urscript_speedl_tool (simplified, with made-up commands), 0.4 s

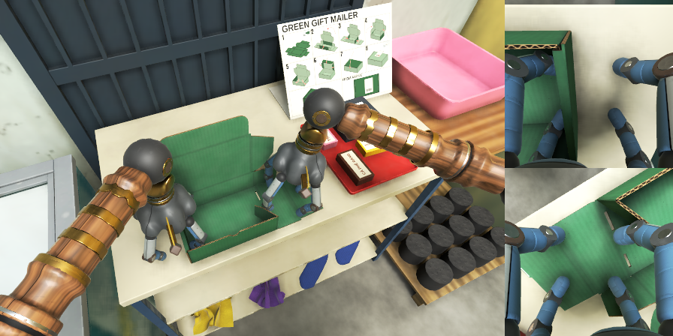R 87 672 435, -20 97 -11, -64 -4 76, 90, tips 0 -54 178, 54 2 179, 0 55 179, -56 0 179. L -197 687 332, -5 100 -1, -37 -3 -93, 91, tips 0 55 179, 54 0 179, -1 -56 179, -55 0 179. Base. Camera 1530, 0 78 62, 100 0 0

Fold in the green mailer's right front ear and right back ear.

right: speedl(in_tool([-0.087, -0.034, -0.003, -0.15, -0.23, -0.04]), a=5)
right: rq_move(139)
right: set_thumb([0.000, 0.000, 0.000])
right: set_index([0.003, -0.001, -0.001])
right: set_middle([0.000, -0.003, -0.001])
right: set_ring([0.000, 0.000, 0.000])
left: speedl(in_tool([0.000, 0.000, 0.001, 0.00, 0.00, 0.00]), a=5)
left: rq_move(117)
left: set_thumb([0.000, 0.000, 0.000])
left: set_index([0.003, 0.002, -0.001])
left: set_middle([0.003, 0.002, -0.001])
left: set_ring([0.000, 0.000, 0.000])
set_base([0.000, 0.000, 0.000])
